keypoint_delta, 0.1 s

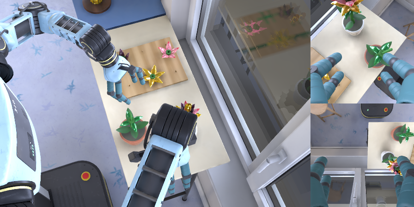R 36 808 233, 0 100 0, -32 0 95, 112, tips 19 -66 131, 19 66 131, -19 66 131, -19 -66 131. L -76 1017 529, 41 87 -27, -54 -1 -84, 67, tips 19 42 131, 19 -42 131, -19 -41 131, -19 42 131. Base. Camera 1263, 0 90 43, 100 0 0

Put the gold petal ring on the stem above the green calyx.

R500500500500500500500500500 L521537558498495490510495493t500500500i500500500m500500500r500500500 B500500500
